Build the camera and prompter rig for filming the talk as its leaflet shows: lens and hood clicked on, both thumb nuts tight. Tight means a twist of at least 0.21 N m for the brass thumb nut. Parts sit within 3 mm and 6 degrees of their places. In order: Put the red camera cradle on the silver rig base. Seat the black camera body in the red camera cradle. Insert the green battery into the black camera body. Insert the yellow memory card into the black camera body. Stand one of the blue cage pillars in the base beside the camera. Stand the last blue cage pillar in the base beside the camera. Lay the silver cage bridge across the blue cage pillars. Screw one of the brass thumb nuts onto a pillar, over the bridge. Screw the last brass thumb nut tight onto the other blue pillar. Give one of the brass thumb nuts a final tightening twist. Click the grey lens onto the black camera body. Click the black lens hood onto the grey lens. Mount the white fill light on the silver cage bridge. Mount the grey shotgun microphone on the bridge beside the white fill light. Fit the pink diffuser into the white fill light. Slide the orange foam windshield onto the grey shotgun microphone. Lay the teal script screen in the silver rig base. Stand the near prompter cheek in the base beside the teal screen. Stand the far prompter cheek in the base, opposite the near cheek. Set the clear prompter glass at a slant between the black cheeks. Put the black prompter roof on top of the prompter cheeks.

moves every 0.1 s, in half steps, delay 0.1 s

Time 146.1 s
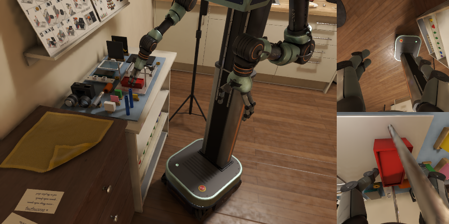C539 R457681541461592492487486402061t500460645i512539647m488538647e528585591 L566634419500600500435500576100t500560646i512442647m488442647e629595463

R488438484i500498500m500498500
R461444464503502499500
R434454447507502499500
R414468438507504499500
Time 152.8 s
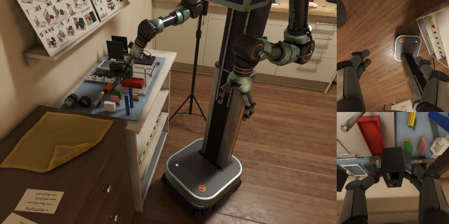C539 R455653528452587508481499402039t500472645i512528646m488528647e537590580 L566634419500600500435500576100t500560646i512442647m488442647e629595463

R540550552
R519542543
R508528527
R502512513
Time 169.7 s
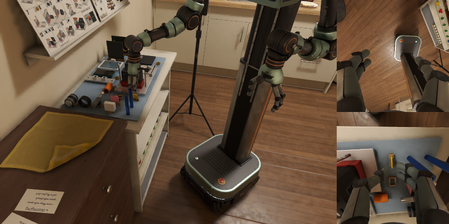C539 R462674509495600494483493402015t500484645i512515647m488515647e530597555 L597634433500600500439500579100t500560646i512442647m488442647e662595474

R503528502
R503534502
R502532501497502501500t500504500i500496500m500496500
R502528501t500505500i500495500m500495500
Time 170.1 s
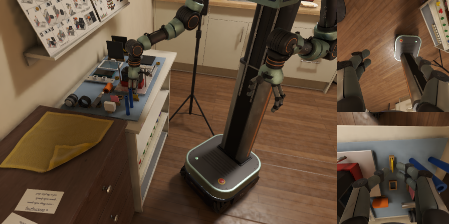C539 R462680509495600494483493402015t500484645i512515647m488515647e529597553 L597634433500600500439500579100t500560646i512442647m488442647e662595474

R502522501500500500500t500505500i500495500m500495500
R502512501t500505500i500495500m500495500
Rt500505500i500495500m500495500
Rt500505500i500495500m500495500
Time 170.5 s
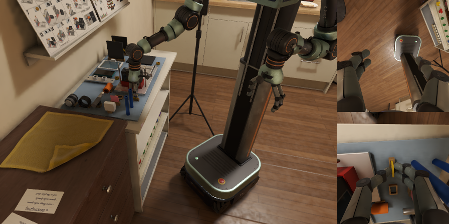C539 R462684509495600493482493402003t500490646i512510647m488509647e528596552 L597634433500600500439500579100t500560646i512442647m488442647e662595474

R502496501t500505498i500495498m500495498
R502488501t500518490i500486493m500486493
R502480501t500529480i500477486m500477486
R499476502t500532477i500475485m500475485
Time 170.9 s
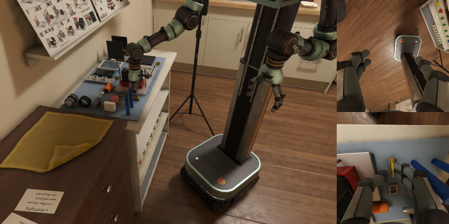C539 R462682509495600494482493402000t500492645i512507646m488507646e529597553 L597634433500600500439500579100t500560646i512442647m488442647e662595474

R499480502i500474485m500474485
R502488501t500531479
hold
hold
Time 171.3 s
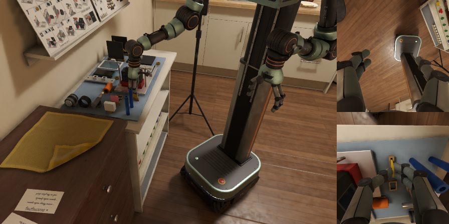C539 R462680510495600494482493402000t500493644i512507646m488507646e529597553 L597634433500600500439500579100t500560646i512442647m488442647e662595474

hold
R499484511
R493468524
R487448539499500502500
R483434550498502503500
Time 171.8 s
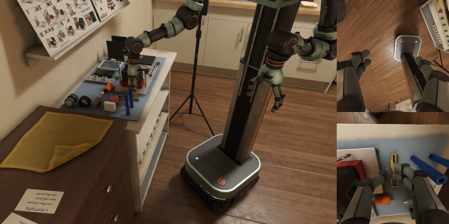C539 R461675513495600493482493402000t500493644i512507646m488507646e529597556 L597634433500600500439500579100t500560646i512442647m488442647e662595474

R482424556497502505500
R479422557499502506500
R474426563499502506500
R471440568497502505500
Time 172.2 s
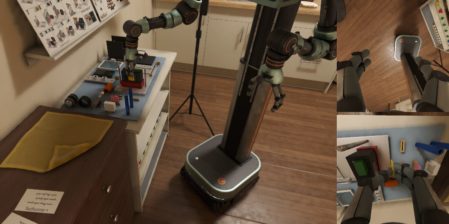C539 R456659524491599492481491402000t500493644i512507646m488507646e528595571 L597633433500600500439500579100t500560646i512442647m488442647e662595474

R469462572497502505500
R470486570
R479500554
R487504536
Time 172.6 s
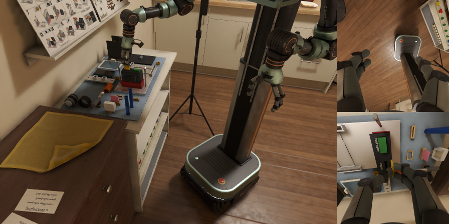C539 R450653539488599491480489403000t500493644i512507646m488507646e524588586 L597633433500600500439500579100t500560646i512442647m488442647e662595473

R496502516
R501498503501500503500
R503498499
hold
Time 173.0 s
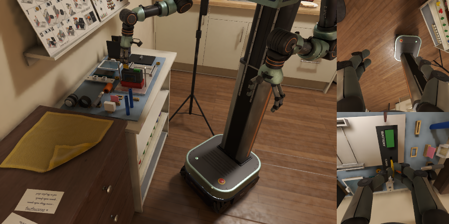C539 R448654542487599491480489403000t500493644i512507646m488507646e523586590 L597634433500600500439500579100t500560646i512442647m488442647e662595473

hold
R503502499498498495500
R503508499499496490500
R503512499498496492500
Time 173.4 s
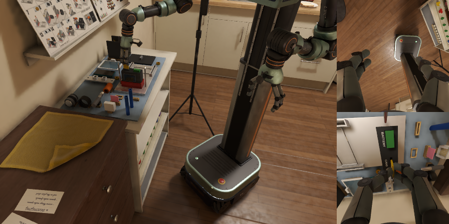C539 R448655542490599490481489402000t500493644i512507646m488507646e522586589 L597633433500600500439500579100t500560646i512442647m488442647e662595473

R503514499
R503518499
R503522499
R503522499
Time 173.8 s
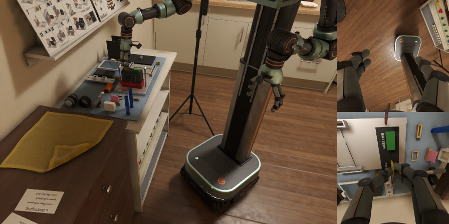C539 R448659542492599489482488402000t500493644i512507646m488507646e521587586 L597634433500600500439500579100t500560646i512442647m488442647e662595473

R503518499
R503510502
hold
R504498500
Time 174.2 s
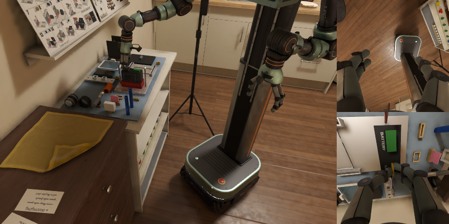C539 R448662542492599490482488402000t500493644i512507646m488507646e522588584 L597634433500600500439500579100t500560646i512442647m488442647e662595473

hold
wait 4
R504496500
hold
hold
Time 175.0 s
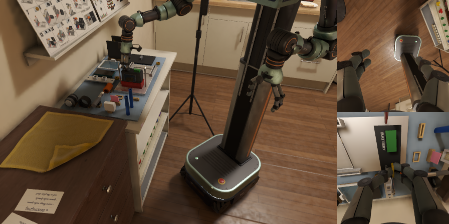C539 R449662542492599490482488402000t500493644i512507646m488507646e522588585 L596633433500600500439500579100t500560646i512442647m488442647e662595474

R503498499t500523486i500480489m500479489
Rt500508496i500493497m500493497
Rt500499500i500501500m500501500
Rt500498500i500502500m500502500
Rt500497500i500503500m500503500
Rt500497500i500503500m500503500
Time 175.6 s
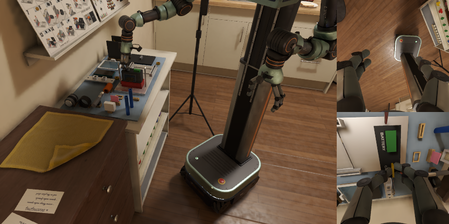C539 R449662542492599490482488402001t500491645i512509647m488509647e522588585 L597634433500600500439500579100t500560646i512442647m488442647e662595474

R503482502t500497500
R505466498t500495500i500503500m500504500
R511462481502500501500t500488501i500511500m500511500
R519470458503500502500
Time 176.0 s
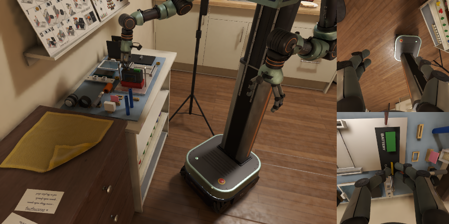C539 R449659542492599490482488402008t500487645i512512647m488512647e522588586 L597634433500600500439500579100t500560646i512442647m488442647e662595473

R527482432505500503500m500508500
R533490413507500504500
R536494403508502507500
R533498401509502508500t500499500i500501500
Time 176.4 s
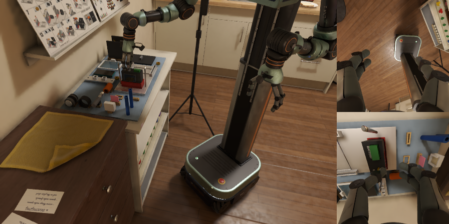C539 R454655529490599493482491402028t500477646i512522647m488522647e526593577 L597633433500600500439500579100t500560646i512442647m488442647e662595474

R526504405510500506500
R522508404509500505500
R516506410508500507500
R512504422506500506500
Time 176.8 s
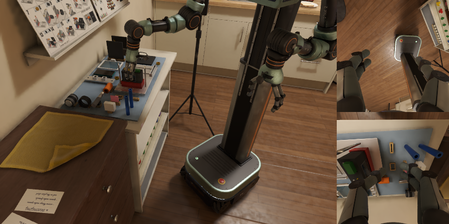C539 R459656508486599500482497402030t500476646i512523647m488523647e532598554 L597634433500600500439500579100t500560646i512442647m488442647e662595474

R510500441
R506500464
R503500486
hold
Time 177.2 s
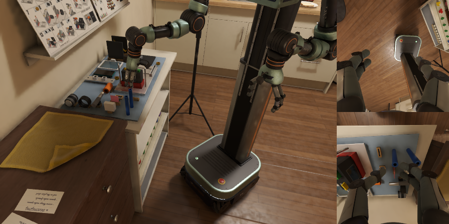C539 R461657494484599503482500402030t500476646i512523647m488523647e534597541 L597634432500600500439500579100t500560646i512442647m488442647e662595474

hold
hold
hold
hold
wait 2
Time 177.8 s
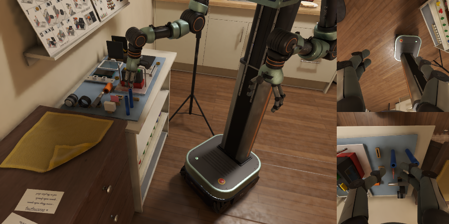C539 R461657494484599503482500402030t500476646i512523647m488523647e534597541 L597634433500600500439500579100t500560646i512442647m488442647e662595474

R501498503
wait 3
R496512503502500501500
R494528503
R495532504
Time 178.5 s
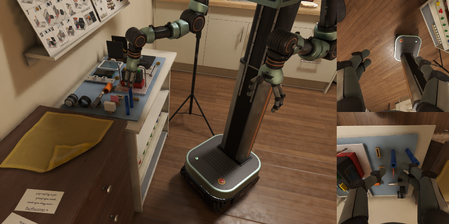C539 R460659494483599503482500402030t500476646i512523647m488523647e533596540 L597634433500600500439500579100t500560646i512442647m488442647e662595474

R498532503t500505500i500496500m500496500
R499528502499500502500i500495500m500495500
R499522502t500506500i500495500m500495500
R501512503t500506500i500495500m500495500
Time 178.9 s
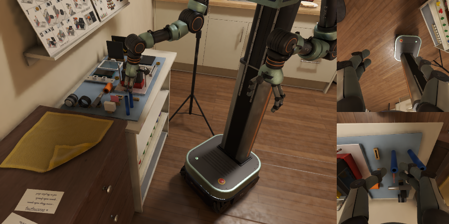C539 R460665495483598503482500402024t500479646i512520647m488520647e533596540 L597634433500600500439500579100t500560646i512442647m488442647e662595474

Rt500506500i500495500m500495500
R502498501t500506500i500495500m500495500
Rt500506500i500495500m500495500
Rt500501500i500499500m500495500
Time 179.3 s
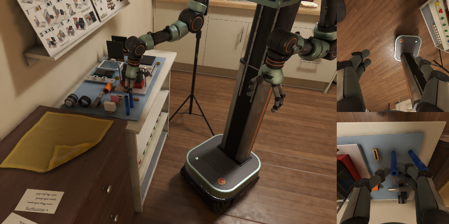C539 R459667495483598503482500402012t500486646i512515647m488514647e532596540 L597634433500600500439500579100t500560646i512442647m488442647e662595474

Rm500495500
Rm500494500
R502496501m500494499
R502484501t500503499i500498499m500498499
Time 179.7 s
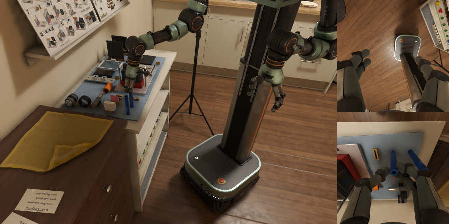C539 R459667495483598503482500402010t500486646i512515647m488510647e532596540 L597634433500600500439500579100t500560646i512442647m488442647e662595474

R502470501t500508497i500494498m500497498
R502466501t500513494i500490496m500495497
R502472501i500489496m500494497
R501482503t500509496i500490496m500496498
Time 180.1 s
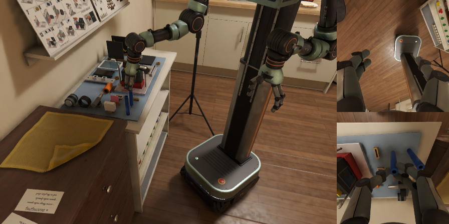C539 R460662495483598503482500402005t500489645i512515647m488507646e533596541 L597634433500600500439500579100t500560646i512442647m488442647e662595474

Ri500489496m500497499
Rt500510496i500487495m500497499
Rt500511496i500486495m500496499
R501496503t500512495m500495498
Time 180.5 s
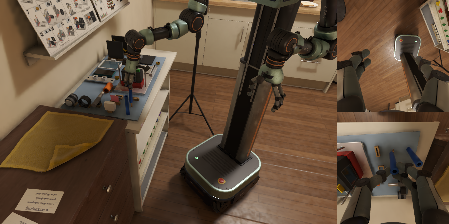C539 R459660495483598503482500402005t500489645i512515647m488506645e533596541 L597634433500600500439500579100t500560646i512442647m488442647e662595474

R494486515i500486494
R485472531i500485494
R473454552m500498499
R466440568t500509496i500486494m500500501
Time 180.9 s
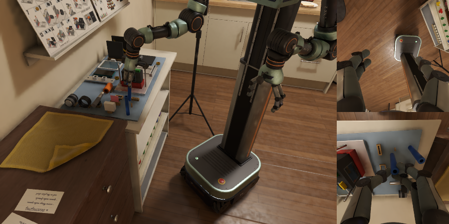C539 R458658498483598503482500402003t500490645i512515647m488504645e532597544 L597634432500600500439500579100t500560646i512442647m488442647e662595474

R464432576t500507497i500487495m500502501
R465430579498502499500
R468428581497502501500
R470426582497500501500
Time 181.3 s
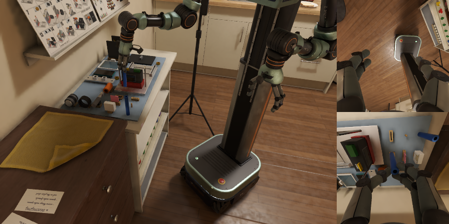C539 R450644513483598503481499402004t500489645i512516647m488505646e525595558 L597634433500600500439500579100t500560646i512442647m488442647e662595474

R472432583
R469438588498500499500t500508497m500499500
R468458590t500507497m500501500
R470478586
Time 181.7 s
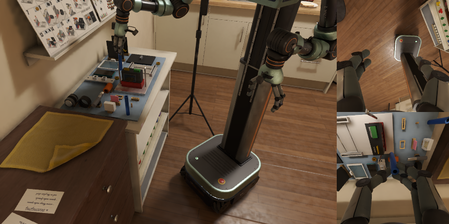C539 R443630531482598501481498402004t500489645i512516647m488505645e516587578 L597634433500600500439500579100t500560646i512442647m488442647e662595473

R477496565
R485502540
R493502517
hold
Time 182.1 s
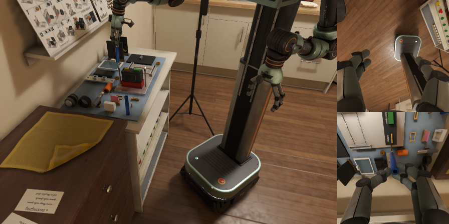C539 R437628545483598501481497402004t500489645i512515647m488505645e512579591 L597633433500600500439500579100t500560646i512442647m488442647e662595473

hold
hold
hold
hold
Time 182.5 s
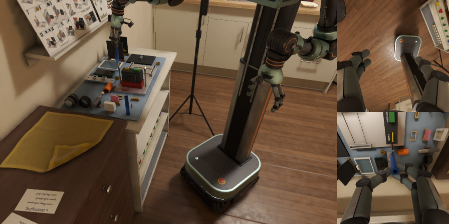C539 R437628546483598501481497402004t500489645i512515647m488505645e512578591 L597634433500600500439500579100t500560646i512442647m488442647e662595473

hold
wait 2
Ri500486494m500502501
hold
R505498498
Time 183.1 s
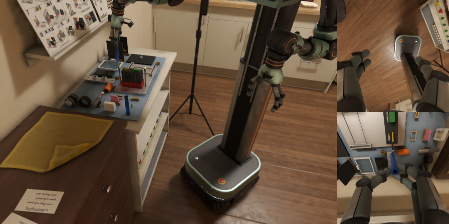C539 R437628546483598501481497402004t500489645i512515647m488505645e512578591 L597634433500600500439500579100t500560646i512442647m488442647e662595474

hold
hold
R503496499
hold
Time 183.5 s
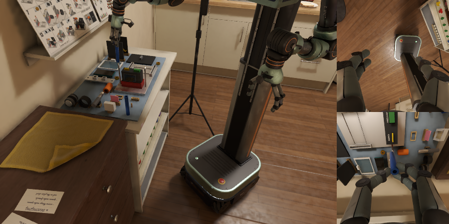C539 R437628546482598501481497402005t500489645i512515647m488507646e512578591 L597633433500600500439500579100t500560646i512442647m488442647e662595474

R500498500497500498500
R499500502494500494500
R498502503492500493500
R497504501494500494500
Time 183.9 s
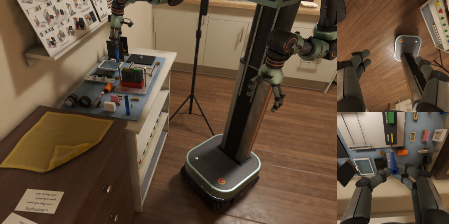C539 R437629546485599499481496402005t500489645i512515647m488507646e511578591 L597634433500600500439500579100t500560646i512442647m488442647e662595474

R499504502496500495500
R502506501
R503508499
R503510499
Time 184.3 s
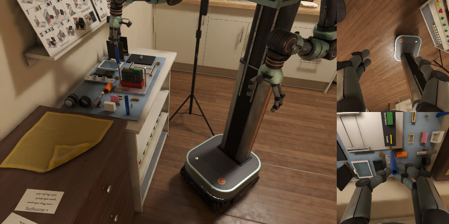C539 R436630546488599495481493402005t500489645i512515647m488507646e510577591 L596633433500600500439500579100t500560646i512442647m488442647e662595474

R502508501
R497506501499500497500
R497506501498500495500
R497506501498500495500
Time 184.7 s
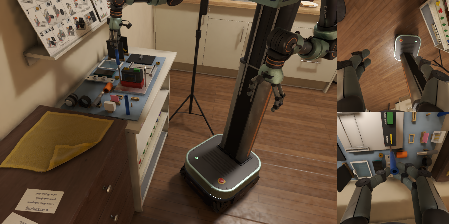C539 R436633546489599495481493402005t500489645i512515647m488507646e511578590 L597633433500600500439500579100t500560646i512442647m488442647e662595474

R500510500
R502514501
R504514500t500509496m500498499
Rt500508497i500487495m500499500
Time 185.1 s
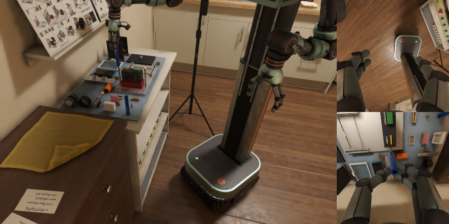C539 R435635546491599494481493402005t500489645i512515647m488507646e510579588 L597634433500600500439500579100t500560646i512442647m488442647e662595474

hold
hold
R507516499501500503500
R510538499502500505500
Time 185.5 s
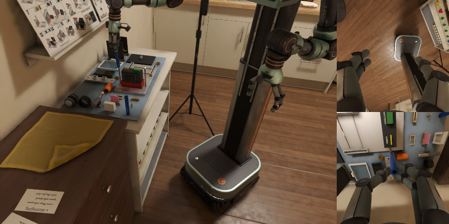C539 R435636546491599494481493402005t500488645i512515647m488507646e510579587 L596633433500600500439500579100t500560646i512442647m488442647e662595474

R510556499502500505500
R505562498
R503566499
R503566499t500510496i500486494m500498499
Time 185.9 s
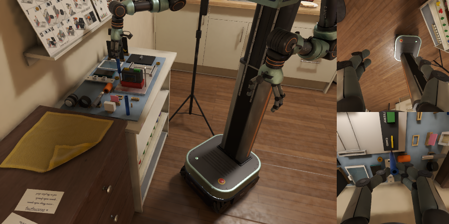C539 R436647546489599495481493402005t500488645i512515647m488507646e514583585 L597633433500600500439500579100t500560646i512442647m488442647e662595474

R503560499t500511495i500485494m500497499
R503550499t500512495
R503534499
R503520499
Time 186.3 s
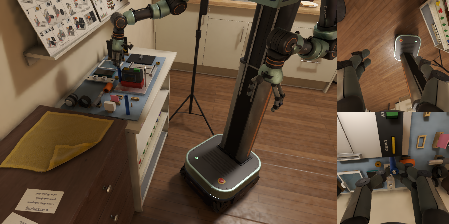C539 R436661546489599495481493402005t500489645i512515647m488506646e515586579 L596634433500600500439500579100t500560646i512442647m488442647e662595474

R503508499t500507497i500487495m500501500
hold
Rt500509496i500486494m500500499
Rt500510495m500498499
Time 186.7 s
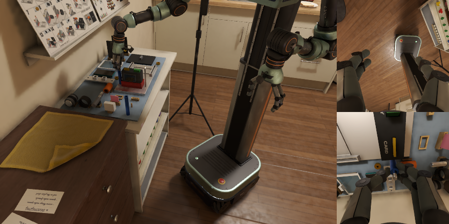C539 R436664546488599495481493402005t500488645i512515647m488507646e515587577 L597634433500600500439500579100t500560646i512442647m488442647e662595474

Rt500512495i500485494m500497499
hold
Rt500509497i500488496m500499500
Rt500503499i500496499
R503498499t500499500i500501500m500501500
Rt500498500i500502500m500503500
R502494501t500497500i500503500m500504500
R504478500t500497500i500504500m500505500
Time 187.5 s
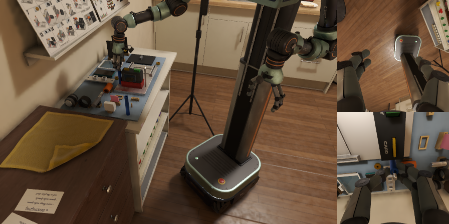C539 R436664545488599495481493402008t500487646i512516647m488507646e515587577 L597634433500600500439500579100t500560646i512442647m488442647e662595473

R504458500i500503500m500503500
R508446498t500492500i500508500m500512501
R511442488t500492500i500504500m500512501
R519444462501500503500
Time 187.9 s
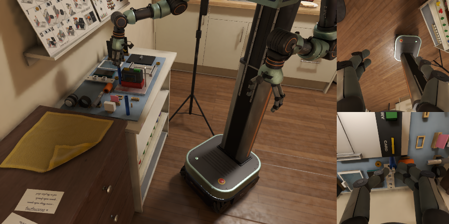C539 R437657545488599495481493402017t500482646i512520647m488513646e515586581 L597634433500600500439500579100t500560646i512442647m488442647e662595474

R527450435503500504500m500505500
R534466411503500502500
R534480400505500503500
R533498392505500503500
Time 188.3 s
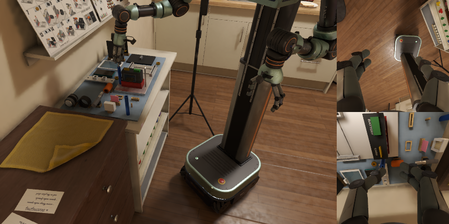C539 R442647533486599497481494402030t500476646i512523647m488522647e518589576 L597633433500600500439500579100t500560646i512442647m488442647e662595474

R533514392505500503500
R532524399505500503500
R532526399505500503500
R531524396
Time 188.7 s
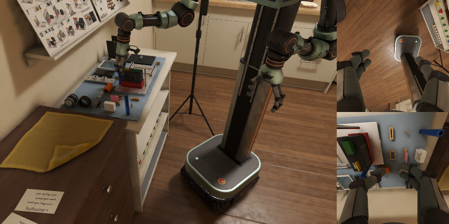C539 R448649510485599501481498402030t500476646i512523647m488523647e523594555 L597634433500600500439500579100t500560646i512442647m488442647e662595474

R533522397503500504500
R532520403
R529516415
R521510434
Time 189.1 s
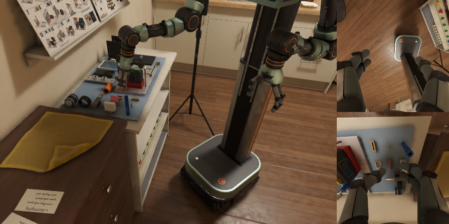C539 R455655489483598503481500402030t500476646i512523647m488523647e528593535 L597634433500600500439500579100t500560646i512442647m488442647e662595474

R514506459
R507502483
hold
hold
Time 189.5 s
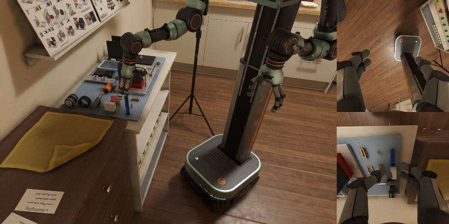C539 R458657478483598503481500402030t500476646i512523647m488523647e529591527 L597634432500600500439500579100t500560646i512442647m488442647e662595474

hold
hold
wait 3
R500500504
hold
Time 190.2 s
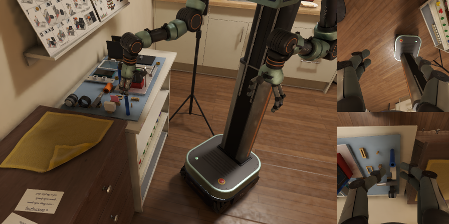C539 R458657478483598503481500402030t500476646i512523647m488523647e529591528 L597634433500600500439500579100t500560646i512442647m488442647e662595474

hold
hold
R500512504500498500500
R499528506
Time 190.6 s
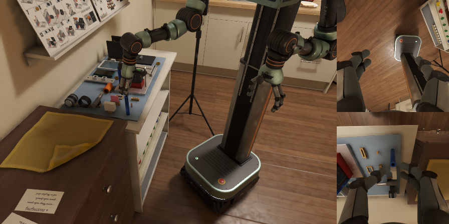C539 R458657479483598503481499402030t500476646i512523647m488523647e529591528 L597634433500600500439500579100t500560646i512442647m488442647e662595474

R499534506
R498532503t500505500i500495500m500495500
R498528503
R499522502t500506500i500495500m500495500
